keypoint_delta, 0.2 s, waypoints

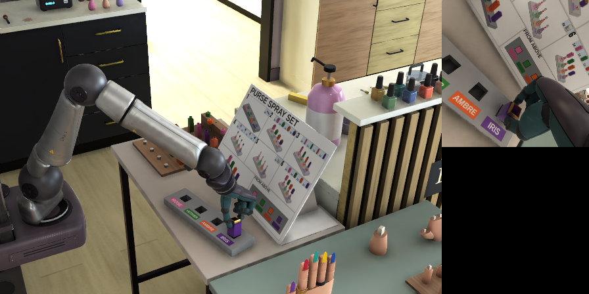R 43 969 1220, 0 98 -21, 68 16 71, 11, tips 17 28 124, 15 65 125, 6 45 62, -10 43 56, -22 42 51. Base. Camera 1033, 0 51 86, 100 -1 0

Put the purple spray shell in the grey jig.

R500501502508502508493498491t501520493i503480493m500500501r500500500l501500500 B500500500
